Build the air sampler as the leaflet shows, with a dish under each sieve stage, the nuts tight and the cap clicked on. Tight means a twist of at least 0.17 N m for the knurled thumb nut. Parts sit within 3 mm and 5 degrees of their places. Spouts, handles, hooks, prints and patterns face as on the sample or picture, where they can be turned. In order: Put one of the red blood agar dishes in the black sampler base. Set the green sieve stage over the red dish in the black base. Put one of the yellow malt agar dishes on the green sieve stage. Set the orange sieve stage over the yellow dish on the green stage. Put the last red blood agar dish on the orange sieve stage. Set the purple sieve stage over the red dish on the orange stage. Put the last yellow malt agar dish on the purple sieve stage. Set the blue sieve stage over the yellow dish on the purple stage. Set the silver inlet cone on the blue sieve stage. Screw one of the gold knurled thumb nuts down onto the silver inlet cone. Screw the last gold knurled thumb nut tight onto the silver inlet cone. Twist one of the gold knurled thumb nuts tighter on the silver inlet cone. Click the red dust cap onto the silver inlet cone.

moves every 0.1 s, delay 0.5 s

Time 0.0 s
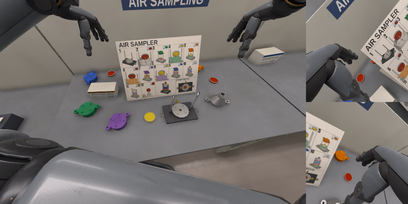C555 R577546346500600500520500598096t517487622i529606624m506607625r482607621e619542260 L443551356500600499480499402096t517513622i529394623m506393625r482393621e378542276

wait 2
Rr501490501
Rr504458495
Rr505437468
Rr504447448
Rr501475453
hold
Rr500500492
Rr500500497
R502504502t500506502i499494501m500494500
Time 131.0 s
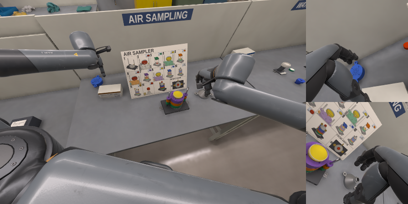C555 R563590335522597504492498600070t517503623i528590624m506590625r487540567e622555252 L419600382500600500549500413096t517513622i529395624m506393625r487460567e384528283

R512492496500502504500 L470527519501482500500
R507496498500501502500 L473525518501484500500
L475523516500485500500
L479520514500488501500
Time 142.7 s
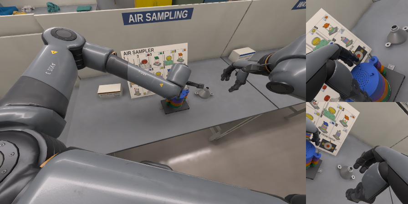C555 R581579329500600501504499600052t517513623i527581625m506581625r487540567e625533224 L535608346505600500472501404090t517508623i528401626m506401625r487458557e436537323

R510534535500508499500 L466457499500508502500
R510534535501509500500 L467460499500507502500
R510533535501509500500 L470463499500506501500
R509532532501508499500 L475468499500505501500
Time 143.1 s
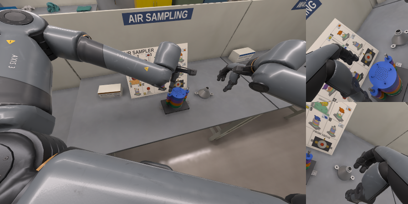C555 R584588339499600500512500599054t517511623i527582625m506582625r487540567e626545234 L523590346504600500464501407095t517509623i529399625m506396625r487460564e421527318

R509529528501507499500 L480475500500504501500
R508524523501506500500 L485482500500503501500
R506520518501505500500 L490487500500502501500
R504516512e494504509 L495493500
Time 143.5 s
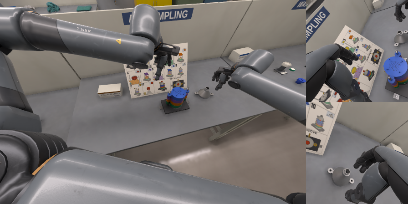C555 R588602354499600500524500597054t517511623i527582625m506582625r487540567e623560248 L508572346501600500454501411096t517510623i529397625m506396624r487460566e406519306

R502512506500502500500e496503505
R502506503e498503502
hold
hold
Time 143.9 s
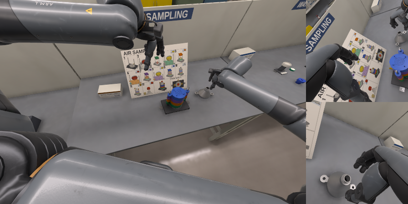C555 R592615366500600500535500594054t517511623i527582625m506582625r487540567e617568258 L499560346501600501448501414096t517510623i529397624m506396624r487460566e398516297

hold
R499505500 L500500499
R499512500
R500517500
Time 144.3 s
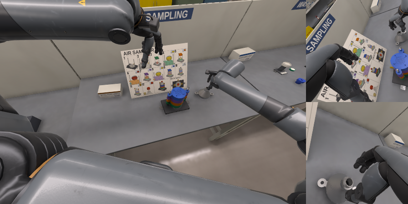C555 R593620370500600500538500593054t517511623i527582625m506582625r487540567e615570261 L498559346500600501448501415096t517510623i529397624m506396624r487460566e397516296

R501518500
R500516500
R500512500
R500506500
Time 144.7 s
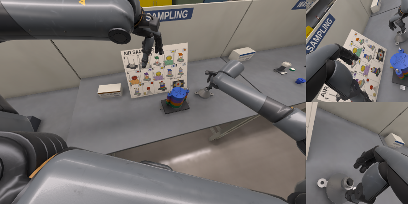C555 R592622370500600500538500593054t517511623i527582625m506582625r487540567e615571261 L498558346500600501448501415096t517510623i529397624m506396624r487460566e398516297

hold
hold
hold
Rt500506500i500495500m500495500
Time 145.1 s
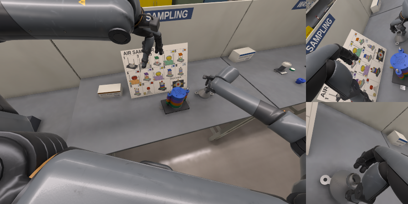C555 R593629370499600500538500593054t517511623i527582625m506582625r487540567e613574261 L498558346500600501448501415096t517510623i529397624m506396624r487460566e397516296

hold
Ri500495500m500495500
Rt500504500i500495500m500495500
Rt500504500i500495500m500495500
Ri500495500m500495500
Rt500503500i500496500m500495500
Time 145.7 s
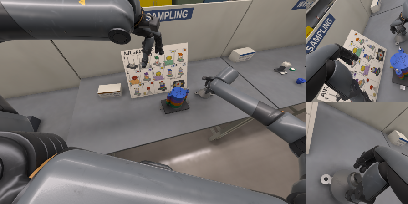C555 R593630370500600500538500593052t517512623i527581625m506581625r487540567e613575261 L498558346500600501448501415096t517510623i529397624m506396624r487460566e397516296

Rt500504500i500496500m500495500
Ri500496500m500495500
Rt500504500i500496500m500495500
Rt500499500i500496500m500495500
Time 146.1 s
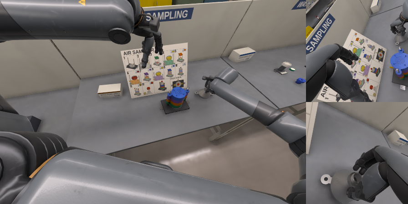C555 R593630370500600500538500593039t517518623i526574625m506574625r487540567e613575261 L498558346500600501448501415096t517510623i529397624m506396624r487460566e398516296

Rt500501500i500499500m500499500
Rt500510498i500496499m500496498r500500499
Rt501520495i500493498m500494497r500500497
Rt502525493i499490497m500490496
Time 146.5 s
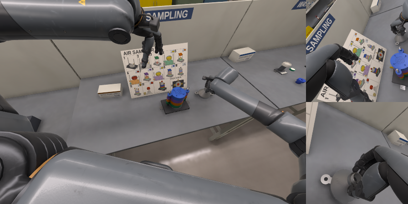C555 R593630370500600500538500593030t517522624i526569625m506568625r487540567e613575261 L498558346500600501448501415096t517510623i529397624m506396624r487460566e398516296

Rr500500497
R500496500i499489497m500488496r500500497
R499489500r500500497
R496478499501499500500r500500497
R491469496501498500500 L499499499500501500500
R484462492500497500500t503523493r500501497e506484500 L499499499
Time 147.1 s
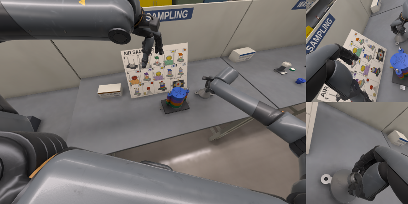C555 R593630370500600500538500593025t517524623i525567624m506566624r487540564e613575261 L498558346500600501448501415096t517510623i529397624m506396624r487460566e398516297

R477457490499496500500e505482502
R472455489500496500500e504483502
R471456488500496500500r500501498
R470457487500495500500
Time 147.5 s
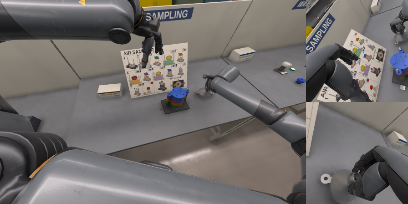C555 R592626370499600501537500593025t517525623i525567624m506566625r487540561e614573260 L498559346500600501448501415096t517510623i529397624m506396624r487460566e397516296

R470457487499495500500
R468460486499495500500
R464463485500494500500
R459473483500493500500
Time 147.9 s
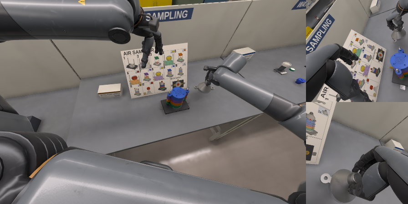C555 R583609366500600501532499595025t517525623i525567624m506566625r487541558e616567260 L498559346500600501447501415096t517510623i529397624m506396624r487460566e397516296

R455484481500492500500e493495513
R454494481499492500500
R457499482499493501500
R462504484500494501500
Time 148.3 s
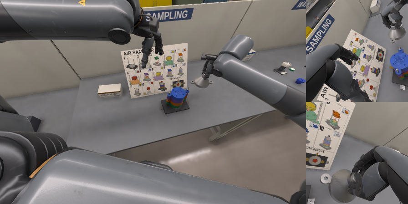C555 R570591360500600501526499597025t517525623i525567624m506566625r487542556e616561263 L498559346500600501447501415096t517510623i529397624m506396624r487460566e397516296

R469506487500495500500
R478508490500496500500
R488509494
R495508497
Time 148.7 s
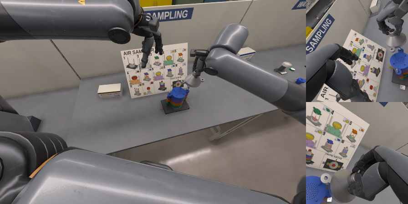C555 R551583353500600501514499599025t517525623i525567624m506566625r487542556e613559268 L498558346500600501447501415096t517510623i529397624m506396624r487460566e397516296

hold
hold
hold
R499499500500499500500
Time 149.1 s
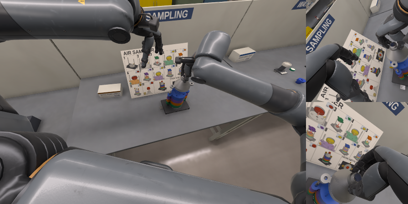C555 R537585347500600501507499600025t517525623i525567624m506566625r487542556e610562272 L498558346500600501447501415096t517510623i529397624m506396624r487460566e397516296

R499501499501498499500
R499503499501497498500
R500504499501498498500
R500505500
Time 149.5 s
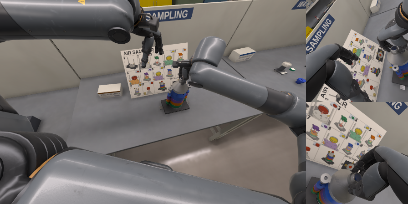C555 R536588346500600501506499600025t517525623i525567624m506566625r487542556e609563272 L498558346500600501447501415096t517510623i529397624m506396624r487460566e397516296

R500505500
R500505500
R500505499
R500503499
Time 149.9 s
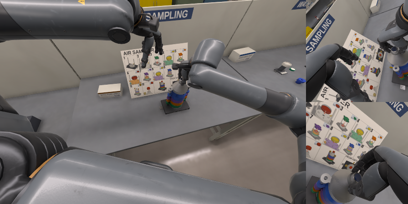C555 R536589346501600502503498600025t517525623i525567624m506566625r487542556e609563272 L498558346500600501447501415096t517510623i529397624m506396624r487460566e397516296

hold
hold
R500504500
R500509500
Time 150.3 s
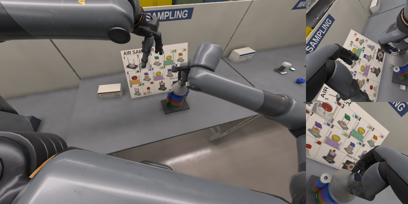C555 R536591346502600502503498600025t517525623i525567624m506566625r487542556e609564272 L498558346500600501447501415096t517510623i529397624m506396624r487460566e397516296

R500510499t502522494i499488497m500488495r500501500
R500507499
hold
R500500500
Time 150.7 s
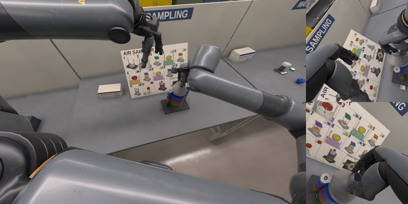C555 R536592346502600502503498600025t517525623i525567624m506566625r487542556e609565272 L498558346500600501447501415096t517510623i529397624m506396624r487460566e397516296

hold
hold
Rt501517496i499491498m500491496 Lt500498501i500502500m500503500
Rt500506499i500497499m500497499 Lt500492501i499508500m500509500
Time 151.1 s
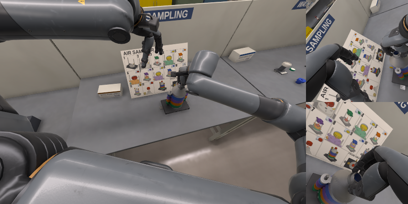C555 R536596346502600502503498600025t517525623i525567625m506565625r486543556e609567271 L498558346500600501447501415096t517510623i529397624m506396624r487460566e397516296

Rt500499500i500501500m500501500 Lt500488501i499511500m500512500
Rt500499500 Lm500512500
Rt500499500i500502500m500502500 Lt500493500i499508499m500512500
R500498500t500498500i500502500m500502500 Li499511500m500512500
R500492500t500495500i501506500m500507500r500499502 Lt500497498i499512500m500511500
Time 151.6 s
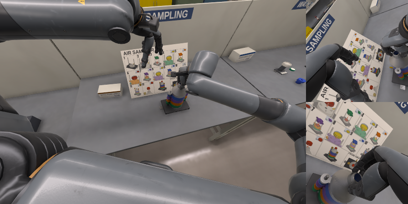C555 R536596346502600502503498600025t517524623i525567625m506565625r486543556e610567271 L498558346500600501447501415095t517510623i529399625m506398624r487460566e397516296

R503486500501499500500t500490500i501510500m500512500r500499505e504490499 L500501500t500492499i500505500m500505500
R516486500505497499500t500493500i501508500m500510500r500497507 L501505503502501500500t500489500i500504500m500503500
R530490501509495499500r500498507 L502510506504504500500t500497500i500503500m500502500
R542503502513493499500r500499505 L503515509506507500500t501487499i499510499m500509498r500500498
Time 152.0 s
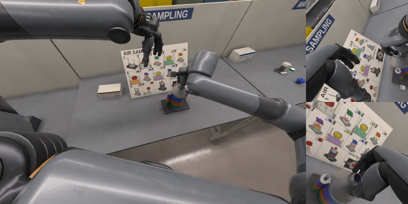C555 R536596346502600502503498600030t517522624i526569625m506568625r486543556e610567271 L498558346500600501447501415068t517497625i527411625m506413624r487460566e397516296

R549515503515492499500r500500503 L503520512509508500500t500497500i500501500m500501500r500500501e496507500
R552520502516491499500 L503527516511510499500t500491499i500503499m500503499r500501500
R552521502517491499500t500501500r500500501 L503531519512512498500t499502500i500496500m500496501r500500501
R551523503517492500500 L502533520513512498500
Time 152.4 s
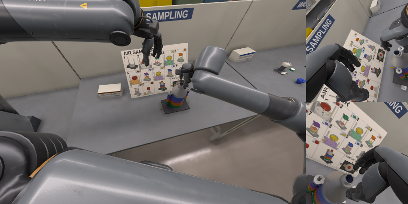C555 R541591347503600507500493600048t517514624i526578625m506579625r487541562e612564269 L498560347500600503446502416052t517489624i527420625m506421625r487460566e398516296

R551523503516492501500 L502534520513512497500
R552523502514490502500 L503534520512512496500
R552523501511488502500 L503533520512512496500
R546521499505486500500 L501533520512512495500
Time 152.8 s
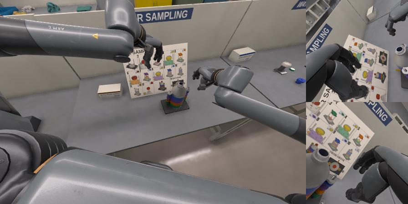C555 R561597349502595530488471595049t517514624i526579625m506580625r487540566e623562246 L499570353502599516435514426041t517482623i526425624m506425624r487460566e396520297

R538516496500484498500 L498533517511512495500
R529508496496483497500 L488528511508514496500
R523505494493484496500e503464518 L479522504505516498500
R522503493492485495500 L471514495501517500500
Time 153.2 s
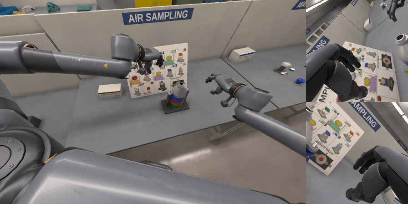C555 R583606350495586550475450583048t517515624i526579625m506580625r487540566e625563225 L501584362511594533424529443046t517485623i526422624m506422624r487460566e394530300

R521505492492484494500 L468508488499518502500
R521505492492483493500 L467503486498517504500
R521507492492484493500 L466502486497517504500e496474487
R520507493493484493500 L464503486497517505500e496484488
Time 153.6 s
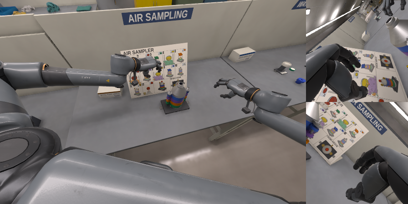C555 R598612348486587547454452575048t517515624i526579625m506580625r487540566e626556224 L499597368524588541416541464046t517485623i526422624m506422624r487460566e391543299

R518506493494484492500 L463505485496517505500e496489489
R518505493494483492500 L464503485497517505500
R519506493495484492500 L466503484498517505500
R518506494496485492500 L469503486498515505500
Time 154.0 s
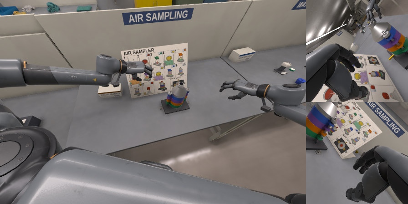C555 R608615345485593533433466566048t517515624i526579625m506580625r487540567e626548233 L485601363531589533408537487046t517485623i526422624m506422624r487460566e387535293

R517506494497486492500 L472502488498514505500
R514504495497488493500 L476502490499512504500
R511503495498490494500 L480502492500510503500
R508502497499492496500 L486501494500507503500
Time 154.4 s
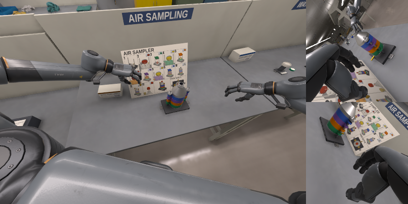C555 R616617341490597521415480549048t517515624i526579625m506580625r487540567e626549240 L470603356532592522405530510046t517485623i526422624m506422624r487460566e386530287

R506502498499495497500 L491500495499505502500
L495499498
hold
hold
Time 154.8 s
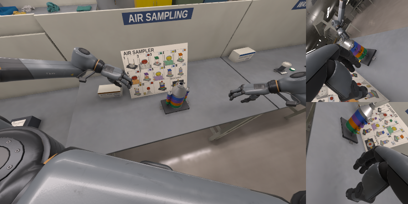C555 R623620338497599515406492532048t517515624i526579625m506580625r487540567e624551247 L458605351529595514407525528046t517485623i526422624m506422624r487460566e384529284

hold
B503500502
B511500509
B523500520
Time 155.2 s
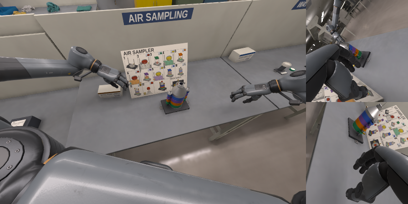C555 R626621337499599514404496526048t517515624i526579625m506580625r487540567e623551249 L454605349528595512409523533046t517485623i526422624m506422624r487460566e384529284

R500502503500499500500 L500502503 B534501532
R499503506 B544502541
B553503546
L498501502500500500500 B559503549
B561503551
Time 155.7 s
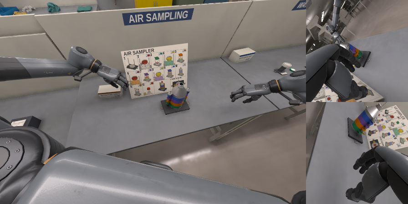C554 R626620338500599515404496526048t517515624i526579625m506580625r487540566e623551250 L454604350528595512408523533046t517485623i526422624m506422624r487460566e384529285

R499500500 B562503551
B561503550
B557503546
B550502541
